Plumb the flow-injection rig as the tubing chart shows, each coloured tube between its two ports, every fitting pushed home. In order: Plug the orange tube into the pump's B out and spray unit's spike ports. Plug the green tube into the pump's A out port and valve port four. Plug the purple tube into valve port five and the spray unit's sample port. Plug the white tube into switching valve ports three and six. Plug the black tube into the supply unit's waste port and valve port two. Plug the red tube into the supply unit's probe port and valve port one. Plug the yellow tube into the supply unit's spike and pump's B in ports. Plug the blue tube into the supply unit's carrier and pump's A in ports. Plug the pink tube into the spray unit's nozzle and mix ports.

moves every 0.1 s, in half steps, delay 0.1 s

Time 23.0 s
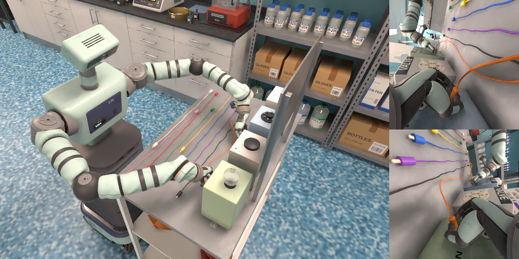C544 R516708389540588476553500585003t515528590i515549591m505538552e417668361 L558709454541587474553500585003t515473590i515451591m505462552e503660534

R498500496496484496500t502521487i504481486 L500498500500516498500t503481489i504517488e505530482
R500500494498478498500 L504500498500520498500t503479487i504519486
R502500492500478500500t502521487i504480485 L506498496500520500500e507528462
R506498492500482500500 L510498496500516500500
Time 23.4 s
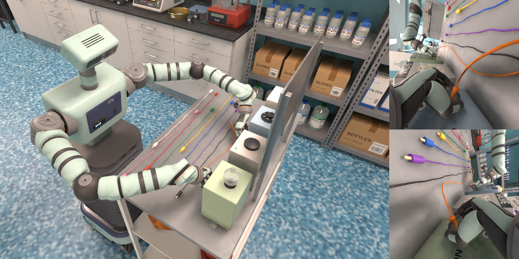C544 R516709388544587480542500591002t516529590i516549591m505538553e417669361 L559709454538587469563500578002t516471590i515451591m505462553e503664531

R506498490500488500500 L510500496500512500500
R506500490500492500500 L510498496500510500500i504520485m500500499e505514466
R506500490500494500500 L510498494500506500500e503514470
R510498490500504500500 L508498492502496500500e501512484
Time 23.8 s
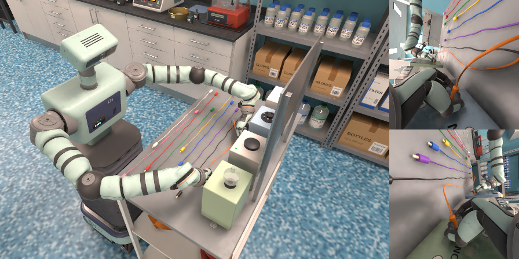C544 R517709388546587484532500595001t517530590i516549591m505538553e420671364 L560709454535587465570500571001t517471590i516451591m505462553e504669525

R512498492502514502500 L508498490502488500500e500512494
L508498492500488500500
hold
R504500492500502500500 Lt499481489
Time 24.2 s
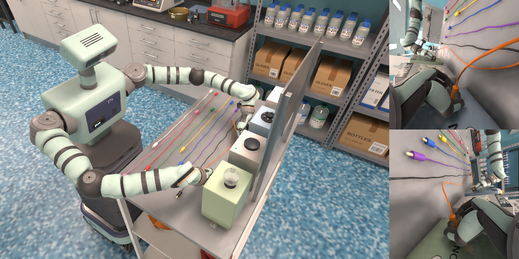C544 R518708387545588482538500593001t518530590i516549591m505538553e420670364 L561709453537587468566500575001t518470589i516451591m505462552e504670526

hold
L502498498
hold
R500498496 L500498498
R498496500t499515491i503484489 L498496500t499485492i503516489
Rt499505497i501494497 L498496500t500495498i501506497
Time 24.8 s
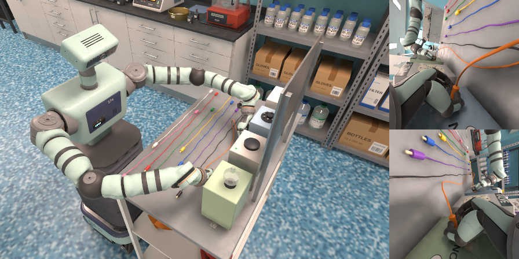C544 R518709387545588482538500592001t518530590i516549591m505538553e420670364 L561709453537587468566500575001t518470590i516451591m505462552e504670526

Rt500499500i500501500 Lt500501500i500499500
Rt500499500
R498498498t500498500i500502500 Lt500502500i500498500
Rt500498500i500502500 Lt500502500i500498500
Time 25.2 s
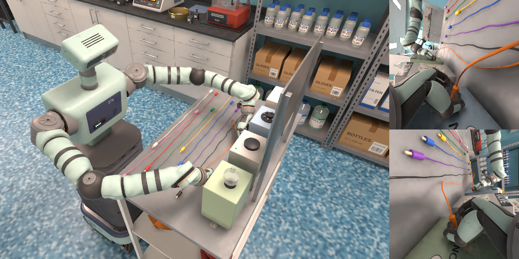C544 R518708387544588482539500592004t518528590i515551591m505538553e420670364 L561708453537587468566500575004t518472590i516449592m505462552e504670527

Rt500496501i500504500 Lt500505501i500496500
Rt500496501i499504500
Rt499498500m500499502 Lt499502500m500501502
Rt498499500m500500505 Lt498501500i499499500m500501506
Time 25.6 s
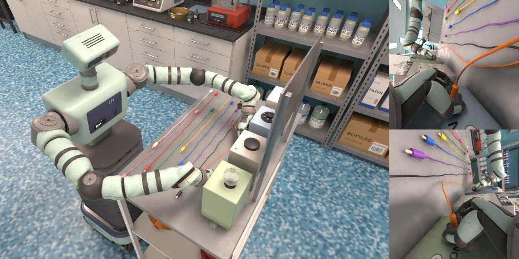C544 R519709387544588482539500592009t518525591i515554591m505538553e420670363 L561709453537587468566500575009t518476590i516446592m505462552e504670527

R494494502t497498500i500502500m500500505 L494494502t498502500i499498500m500502506
R490482506i500502500m500500505 L488484506t498502500i499498500m500501506
R482470509t498498500m500499504 L482470509t498502500m500500505
R470460515500506498500m500499504 L473458517500494498500
